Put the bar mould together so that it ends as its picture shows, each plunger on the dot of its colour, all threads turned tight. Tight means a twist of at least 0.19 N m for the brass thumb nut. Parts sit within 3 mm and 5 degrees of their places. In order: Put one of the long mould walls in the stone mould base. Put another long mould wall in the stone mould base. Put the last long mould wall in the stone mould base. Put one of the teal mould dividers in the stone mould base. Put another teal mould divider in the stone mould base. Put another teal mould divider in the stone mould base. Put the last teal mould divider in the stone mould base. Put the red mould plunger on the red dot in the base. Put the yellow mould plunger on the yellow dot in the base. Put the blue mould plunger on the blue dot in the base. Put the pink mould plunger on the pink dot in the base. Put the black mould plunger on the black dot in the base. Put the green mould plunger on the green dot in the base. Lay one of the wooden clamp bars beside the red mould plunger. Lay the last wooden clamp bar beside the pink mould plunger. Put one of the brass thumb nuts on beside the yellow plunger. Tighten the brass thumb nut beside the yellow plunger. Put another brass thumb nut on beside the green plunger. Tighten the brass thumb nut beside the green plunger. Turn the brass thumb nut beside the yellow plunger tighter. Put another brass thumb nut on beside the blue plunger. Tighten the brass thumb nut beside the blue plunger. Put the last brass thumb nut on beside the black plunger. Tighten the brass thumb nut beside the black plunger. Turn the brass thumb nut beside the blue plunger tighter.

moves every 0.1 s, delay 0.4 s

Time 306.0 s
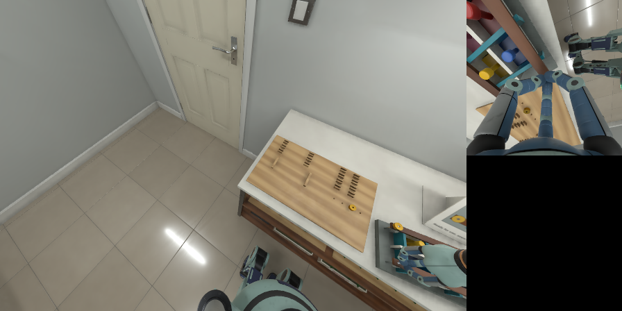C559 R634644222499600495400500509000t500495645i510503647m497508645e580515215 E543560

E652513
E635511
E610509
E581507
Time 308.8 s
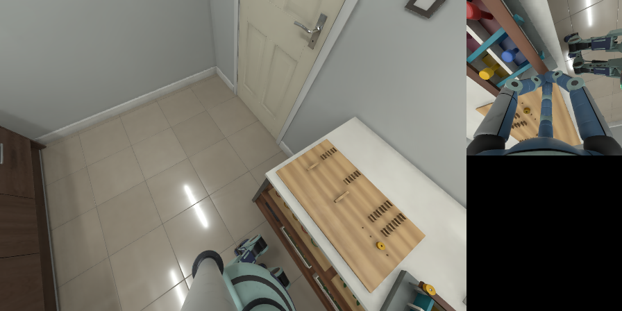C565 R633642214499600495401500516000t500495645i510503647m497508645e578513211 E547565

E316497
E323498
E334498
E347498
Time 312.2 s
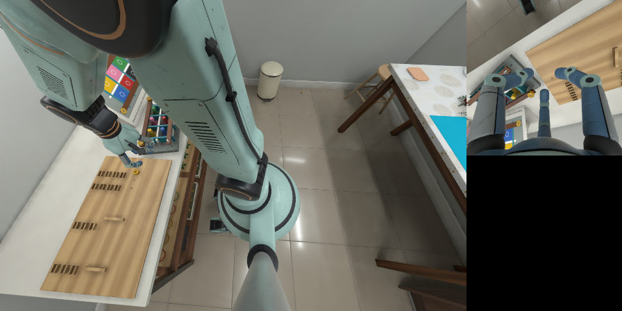C563 R419622307502600502405502470040t500472646i524514647m476514647e484505288 E414563

R496495482499527501500
R498498491499514501500
hold
hold
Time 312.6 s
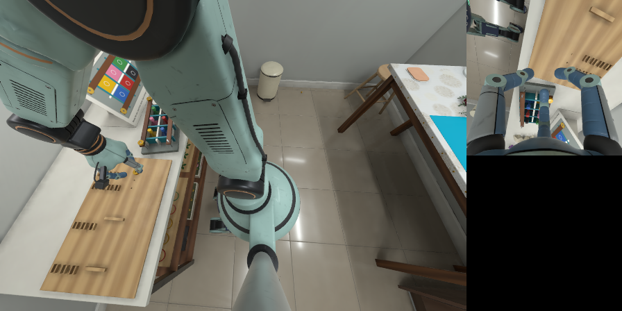C563 R417618293501600501408500539040t500472646i524514647m476514647e486505287 E414563

R500500500500500500500
R500500500
hold
hold
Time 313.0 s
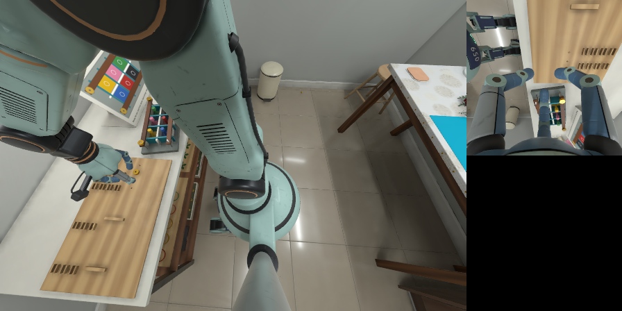C563 R416618290500600500417500555040t500472646i524514647m476514647e486504287 E414563

hold
hold
R500500501
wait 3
E507499
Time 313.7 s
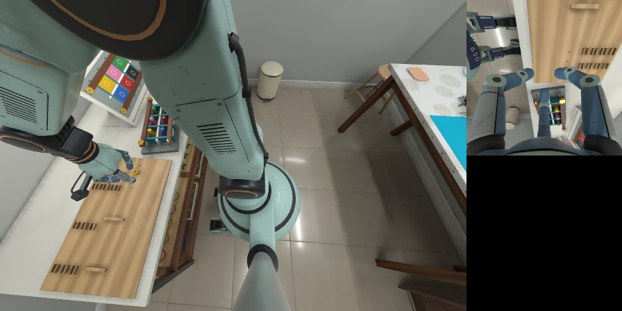C563 R416618290500600500417500555040t500472646i524514647m476514647e486504287 E414563

E529493
E560486
E594478
E621471
E637467
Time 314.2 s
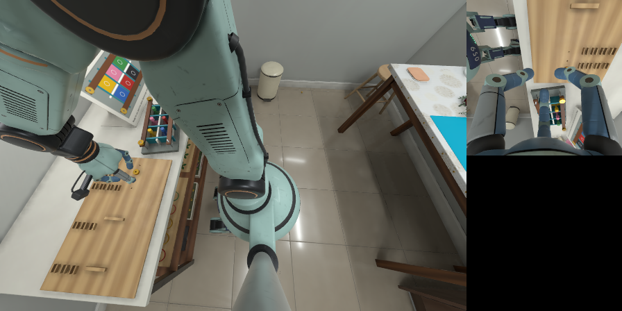C563 R417618292500600500417500556040t500472646i524514647m476514647e487505287 E415563

E641466
E629469
E606475
E572483
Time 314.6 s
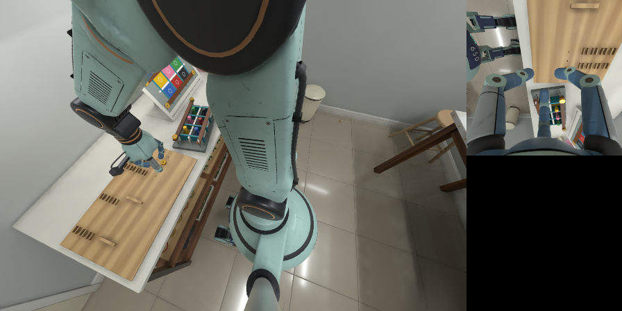C557 R446619319500600500446500584040t500472646i524514647m476514647e509506287 E438557

hold
hold
hold
hold
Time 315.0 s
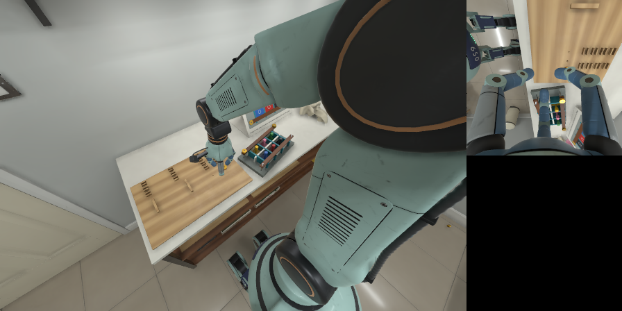C550 R499622333500600500497500600040t500472646i524514647m476514647e536509273 E469550

hold
hold
hold
B499499499
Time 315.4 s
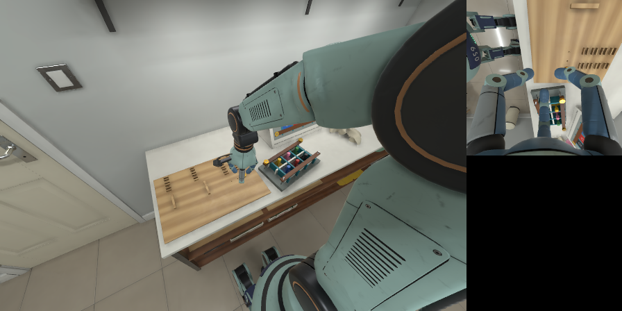C549 R508622332500600500506500600040t500472646i524514647m476514647e540509269 E474549

B496496496
B493491492
B489486488
B485482484
B481479480
B477475476
R501500499 B474472473
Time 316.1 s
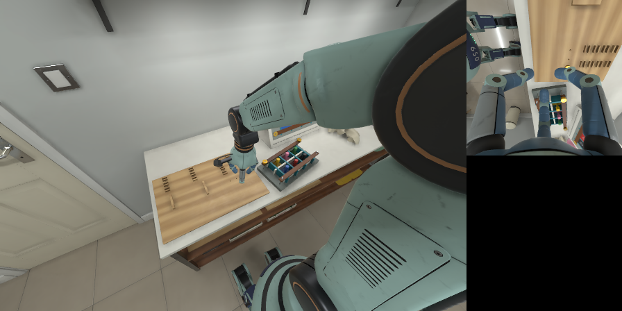C549 R509622332500600500506500600040t500472646i524514647m476514647e542509269 E474549

B472469471
B471467468
B469465467
B468465466
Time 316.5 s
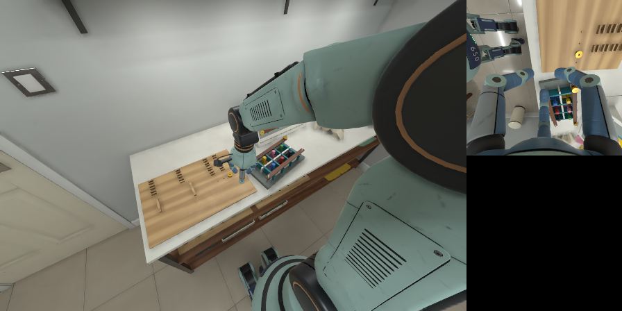C549 R509622332500600500506500600040t500472646i524514647m476514647e543509269 E474549

B466463465
B467464465
B468464465
B469465467
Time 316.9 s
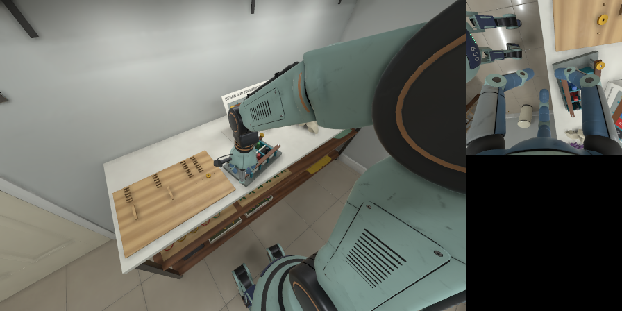C549 R509622332500600500506500600040t500472646i524514647m476514647e544509269 E474549

B470466468
B472468470
B474472473
B477475476
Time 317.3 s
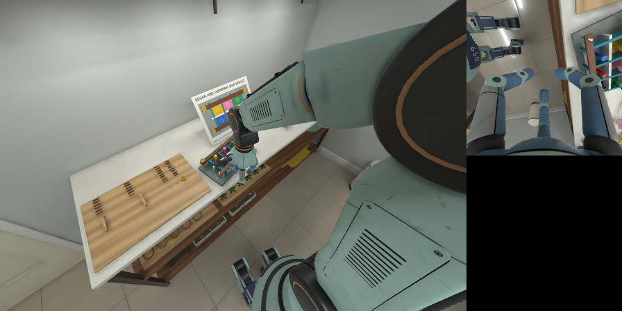C549 R508622332500600500506500600040t500472646i524514647m476514647e543509269 E474549

B481478479
B485482483
B488486487
B492491491
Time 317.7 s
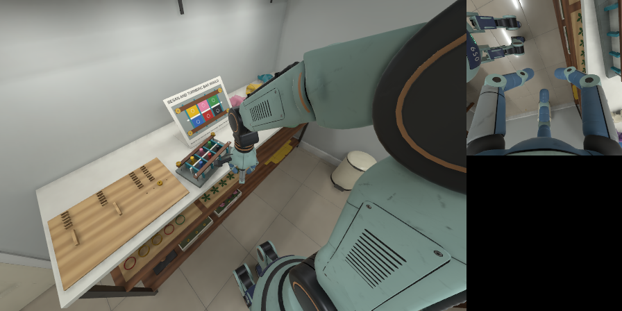C549 R508622332500600500506500600040t500472646i524514647m476514647e542509269 E474549

B496495496
B499498499
B501497498
B502495495
